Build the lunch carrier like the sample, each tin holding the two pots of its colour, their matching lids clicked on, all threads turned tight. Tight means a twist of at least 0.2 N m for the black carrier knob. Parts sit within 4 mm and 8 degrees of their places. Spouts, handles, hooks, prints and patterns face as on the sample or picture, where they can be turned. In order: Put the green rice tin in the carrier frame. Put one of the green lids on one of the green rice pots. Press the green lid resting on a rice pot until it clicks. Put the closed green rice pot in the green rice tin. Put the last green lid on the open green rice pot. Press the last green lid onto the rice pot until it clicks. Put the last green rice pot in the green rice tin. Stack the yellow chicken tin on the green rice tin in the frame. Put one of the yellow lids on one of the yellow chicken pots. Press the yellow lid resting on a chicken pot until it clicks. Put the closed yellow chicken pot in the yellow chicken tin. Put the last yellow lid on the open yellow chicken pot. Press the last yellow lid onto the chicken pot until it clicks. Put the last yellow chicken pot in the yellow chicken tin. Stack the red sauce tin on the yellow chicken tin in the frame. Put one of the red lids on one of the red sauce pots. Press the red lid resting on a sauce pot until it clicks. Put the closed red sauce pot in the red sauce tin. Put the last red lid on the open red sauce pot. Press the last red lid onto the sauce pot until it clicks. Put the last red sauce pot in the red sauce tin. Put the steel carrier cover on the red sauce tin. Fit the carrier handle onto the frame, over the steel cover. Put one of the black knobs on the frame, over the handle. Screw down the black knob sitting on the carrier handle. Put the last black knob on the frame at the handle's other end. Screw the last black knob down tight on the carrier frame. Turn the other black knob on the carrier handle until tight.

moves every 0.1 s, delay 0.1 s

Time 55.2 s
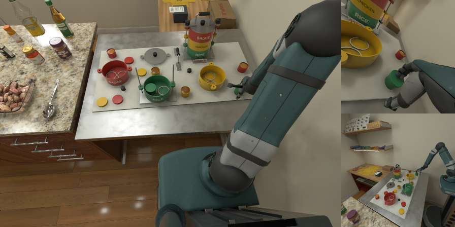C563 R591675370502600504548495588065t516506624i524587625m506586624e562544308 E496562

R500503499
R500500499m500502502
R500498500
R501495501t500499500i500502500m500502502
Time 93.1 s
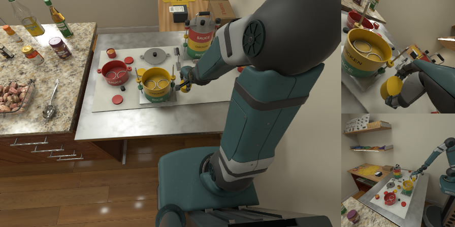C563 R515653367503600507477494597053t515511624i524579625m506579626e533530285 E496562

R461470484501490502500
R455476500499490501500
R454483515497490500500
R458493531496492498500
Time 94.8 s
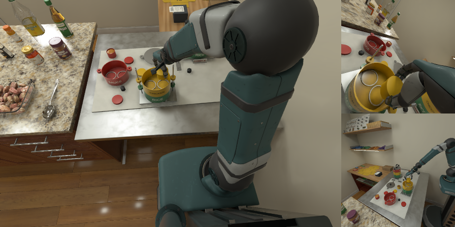C563 R487642378505600506454497589053t515511624i524579625m506579626e526532289 E496562

R501535500
R500535500
R500528499
R500518499
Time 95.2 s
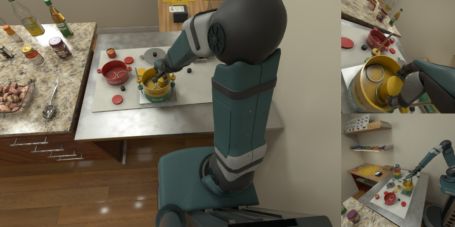C563 R487655378505600506454497589053t515511624i524579625m506579626e523536297 E496562

R501508500
hold
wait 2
Rt500507500i499497500m500497499
R500499499t500501500i500500501m500499500
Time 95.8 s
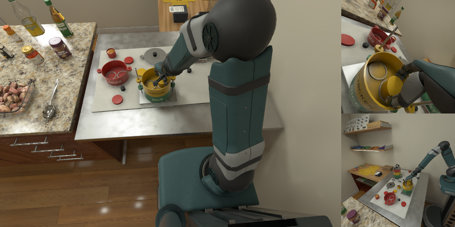C563 R487658378505600506454497589053t516511624i524579625m506579626e521537300 E496562

Rt500498500i500502500m500502500
R500498500t500496500i500504500m500504500
R500487500t500494500i500507500m500507500
R499476501t499493499i500506499m500506499
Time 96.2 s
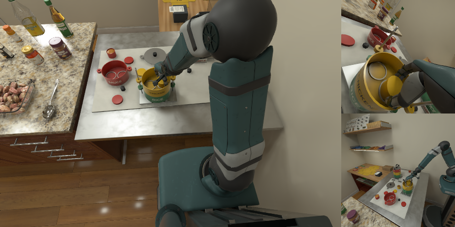C563 R487658378505600506454497589059t516509625i524582626m506583626e522537300 E496562

R495472505500500500500t499498500m500503500
R489477513499500500500t500499500i500503500m500502500
R478483527497500500500
R470489537497500501500
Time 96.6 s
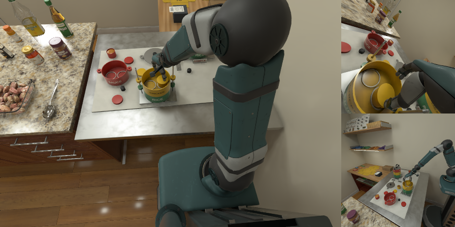C563 R484647382505600505454498589069t515504624i524589625m507588626e523535295 E496562

R465494542497500501500
R463499542498499501500
R463505541498499501500
R464513539t500501500
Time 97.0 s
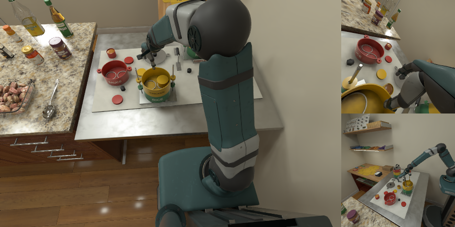C563 R470646398504600500453502589069t515504624i524589626m507588626e517542306 E496562

R466524535500500502500
R469533530501500503500
R476542523
R482546517502501502500
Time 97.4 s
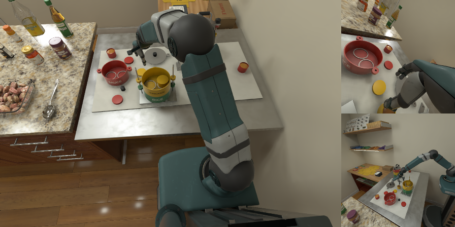C563 R457656412502600499453502588069t515505624i524589626m507588626e508557319 E496562

R490541510501501502500
R495531504
R499518501
hold
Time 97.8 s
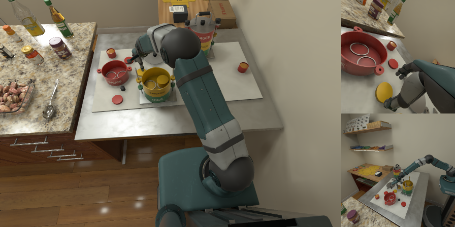C563 R453671416500600499454501589069t515505624i524589626m507588626e503569327 E496562

hold
hold
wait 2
R500509500
R500519500
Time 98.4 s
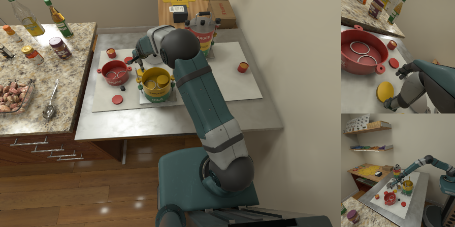C563 R453672416500600500454500589069t515505624i524589626m507588626e503570327 E496562

R500525500
R500524500
R500519499
R500513499t500505500i500496500m500495500
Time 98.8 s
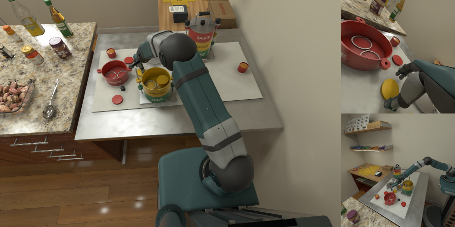C563 R453681416500600499454501589069t515505624i524589626m507588626e502575330 E496562

R500507500
R500503500t500505500m500495500
Rt500504500i500496500m500495500
R501501500t499504500m500495500
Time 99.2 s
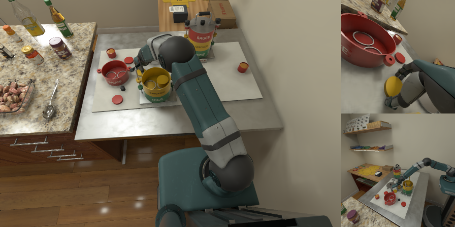C563 R453684416500600500454500589060t516509624i524586626m507584626e501577331 E496562

Rt499504500i500496500m500494500
Rt500499500i500495500m500500499
R500501500500500500500
Rt500503500i499500500m500498500
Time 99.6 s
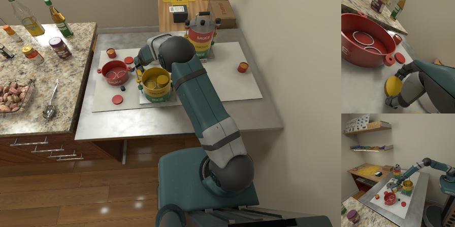C563 R453684416500600500454500589056t515510624i524581626m507582625e501577331 E496562

Rt500509500i499499500m500495500
Rt501514499i499497499m500493499
Ri500495499
R501500500i500494500m500492499
R501498500t500512499i500494500
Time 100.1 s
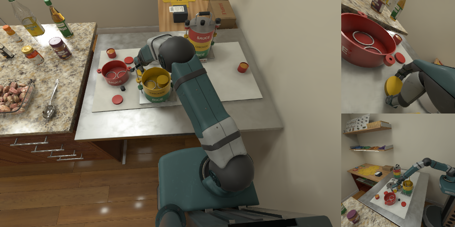C563 R453684416500600500454500589054t515512625i524581625m507582625e501577331 E496562

R501488500499500499500
R504476501497501499500
R513465503492503497500
R524462504488504495500
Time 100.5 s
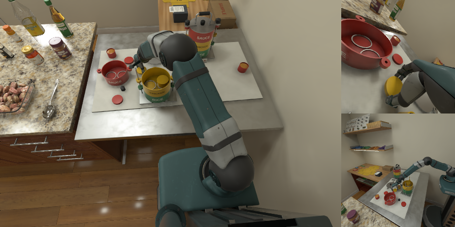C563 R454678416501600497455503589054t515512625i524581626m507581626e502574330 E496562

R534469501486505493500
R540478498487505494500
R536487496489505495500
R527493497492504496500
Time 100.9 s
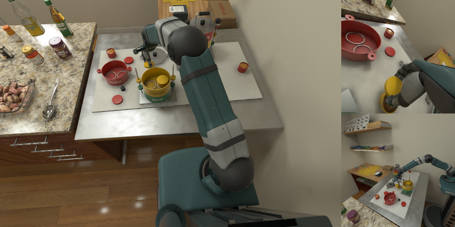C563 R468666415509597479462523590053t515512625i524581626m507581626e508569329 E496562

R515498499495502498500
hold
R502500500
hold
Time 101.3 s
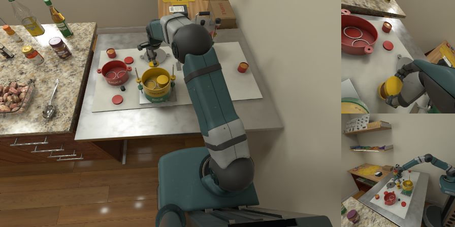C563 R473665414510596473466529589053t515512625i524581626m507581626e510568330 E496562

hold
hold
R499510500
R499520501
R500522501
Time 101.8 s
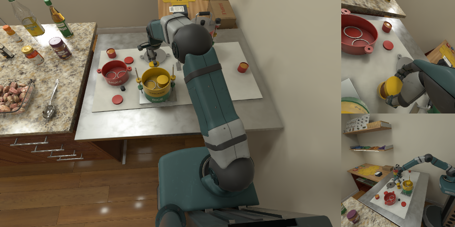C563 R473666414510596473465529589053t515512625i524581626m507581626e510569330 E496562

R500515500
R501508497
R502503495
R502500495
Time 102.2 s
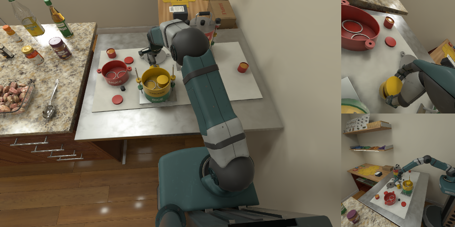C563 R473673414510596473465529589053t515512625i524581626m507581626e510572332 E496562

R503500494
R502501495505500502500
R502502495510500504500
R502502495513500505500
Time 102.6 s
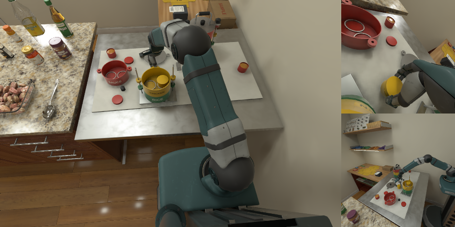C563 R474674412510596475465527590053t515512625i524581626m507581626e510569330 E496562

R502503494513500505500
R502504495512500505500
R502504495511500505500
R502503497508500503500
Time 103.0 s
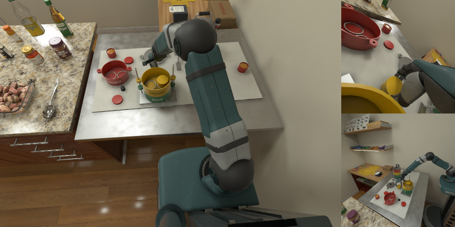C563 R475675411503600493464507593053t515512625i524581626m507581626e512563327 E496562

hold
R500501500
hold
R500501500
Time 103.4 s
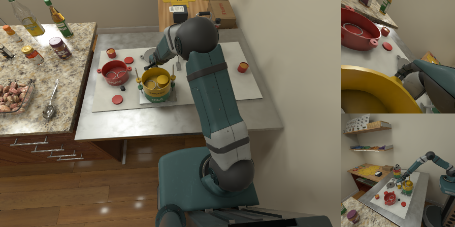C563 R475676410500600500464500593053t515512625i524581626m507581626e512562326 E496562

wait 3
R500500500t500506500i499497500m500496499
R500499500t500499500i500499500m500499500
Rt500498500i500502500m500502500
R500498500t500496500i500505500m500505500
R500492501t500495500i500507500m500506500
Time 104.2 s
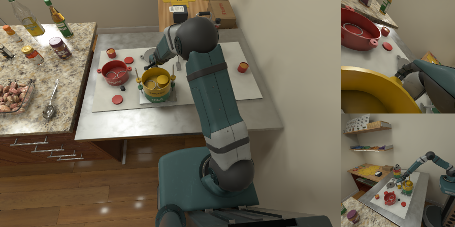C563 R475676410500600500464500593056t515510625i524581626m507582626e512562326 E496562

R499487503t500496500i500505500
R496488511t500498500
R493494519
R492501522
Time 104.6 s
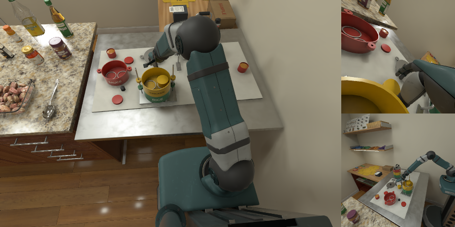C563 R474672412500600500464500593067t515506625i524588626m507588626e512561325 E496562

R493506519
R496507511t500501500
R499507504
R500508501
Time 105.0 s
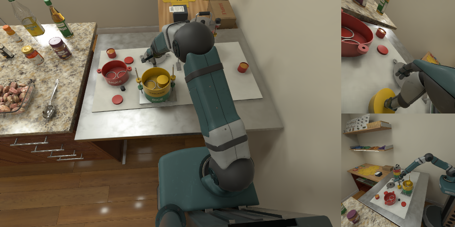C563 R472674419500600500464500593067t515506625i524588626m507588626e511567329 E496562

R501512500
R501514500
R501516499t500504500
hold
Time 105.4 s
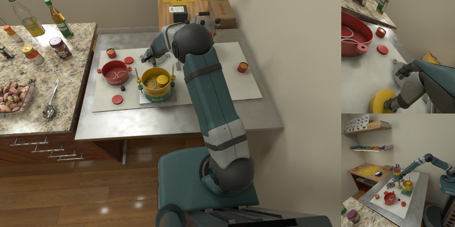C563 R471674421500600499464501593069t515503624i524588626m507588626e510568330 E496562

Rt501505500
R501511499t501505501
R501507499t501506501
R501504499t501506501
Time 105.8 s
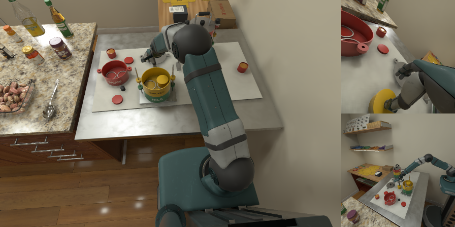C563 R471674420501600498464502593068t515504624i524588626m507588626e510569331 E496562

R501500499
R501498500
R501495499i499501500m500501500
R504493492t501501500
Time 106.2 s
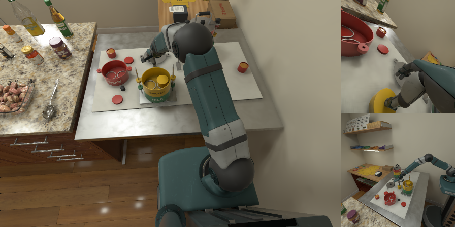C563 R472674420500600499464501593065t515508625i524588626m507588626e511567329 E496562

R507492483t500497500
R509495478t500496500
R509498479
R506500486t500498500
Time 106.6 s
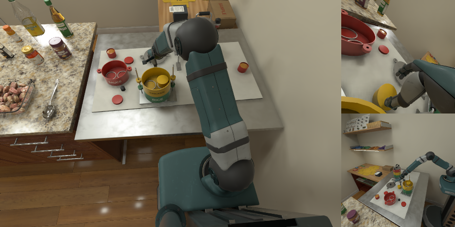C563 R474671414500600500464500593066t515507625i523588626m507589626e512562326 E496562

hold
hold
R500500500
hold
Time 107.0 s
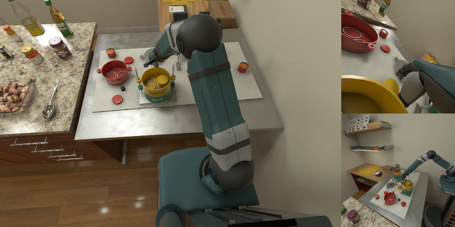C563 R475671410500600500464500593068t515505625i523588626m507589626e513559324 E496562

hold
hold
R500507501
R500513501
R500515501
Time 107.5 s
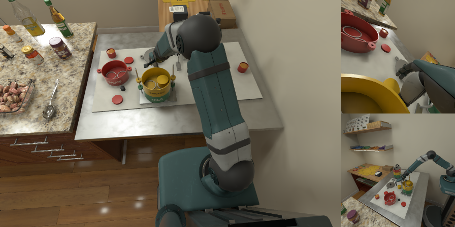C563 R475673411500600500464500593068t515505625i523588626m507589626e513560324 E496562

R500512500t500504500i500497500m499495500
R500507500
R500503500i500497500m500495500
R500501500t500503500i500496500m500495500
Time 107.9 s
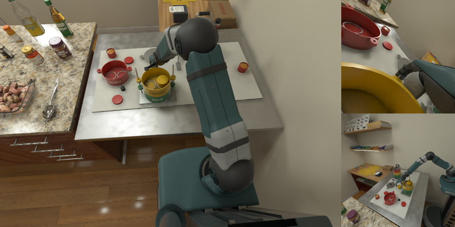C563 R475677411500600500464500593062t515508625i523586626m506584626e512563326 E496562

Rt500503500m500495500
Rt500499500i500496500m500494500
Ri500496500m500499500
Ri500496500
Rt500499500i500495500
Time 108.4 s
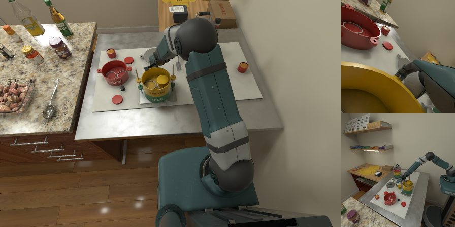C563 R475677411500600500464500593057t515508625i523580626m506580626e512563326 E496562

Ri501500500m500499500
Rt500505500i500498500m500497499
Rt500510499i500496499m500495498
Rt500513499i499494499m500494498
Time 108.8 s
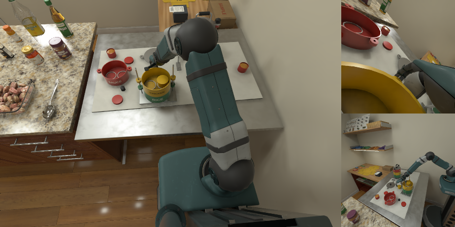C563 R475677411500600500464500593056t515508625i524579626m506579625e512563326 E496562

R500498500t500511499
R500491500t501512499i499493499m500492499
R500484500
R500482500m500493499
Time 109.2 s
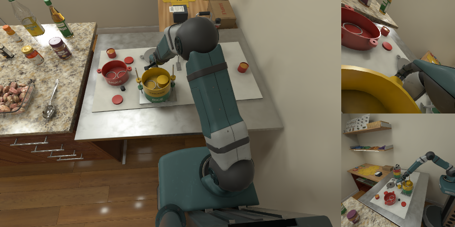C563 R475675411500600500464500593053t515509624i524578625m506578625e512562326 E496562

R500484500
R500489500
hold
hold
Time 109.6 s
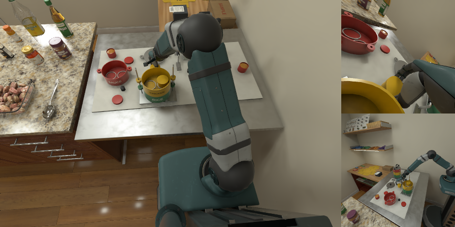C563 R475670411500600500464500593053t515509624i523578625m506578625e513559324 E496562

hold
hold
R500494501497504502500
R500489502493509504500
R500483504490515506500
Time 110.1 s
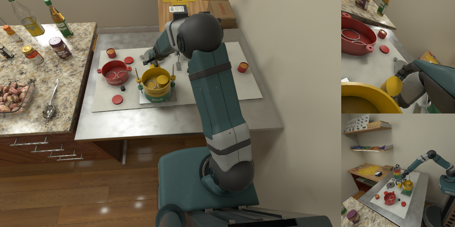C563 R475668411498600497467502594053t515509624i523578625m506578625e513558323 E496562

R501481505487519507500
R500480506486521508500
R500481505486522507500
R500481503486522506500
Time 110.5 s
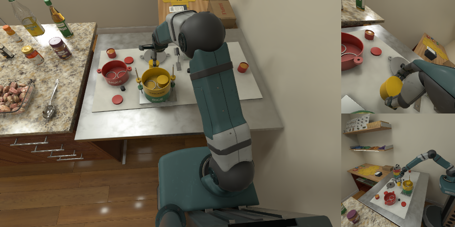C563 R474661412485597482492517598053t515509624i523578625m506578625e514558323 E496562

R500482501487523506500
R500483500487523505500t500513500i500494500
R500484499487523504500
R500484498487523503500
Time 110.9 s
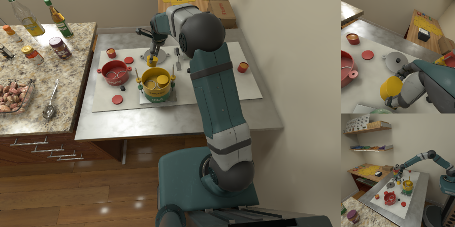C563 R474653412469591471522536591053t515509624i524578626m506578625e514559324 E496562

R500485496488524503500
R500486494488524502500
R500487493488524501500
R499488492489524500500
